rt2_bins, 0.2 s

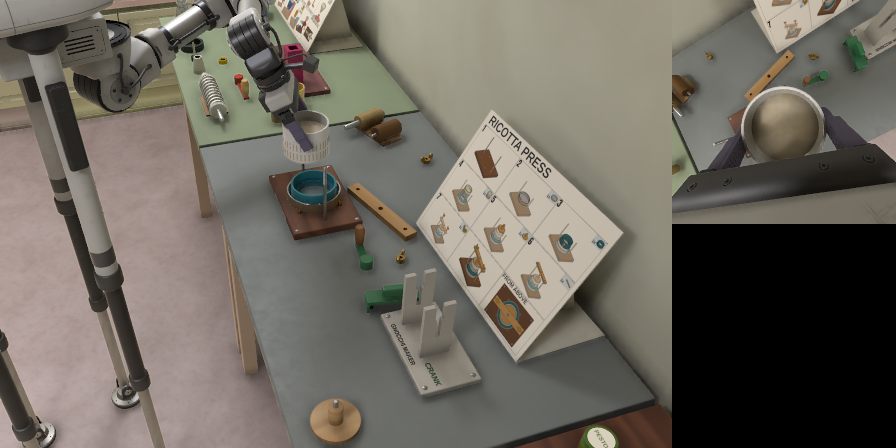R 535 -311 246, 38 -24 -89, -52 -86 1, 93. Base. Camera -62 -1362 989, 42 65 -63, 85 -53 0

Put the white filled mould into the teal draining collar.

0 148 153 111 130 128 141 47 128 128 128
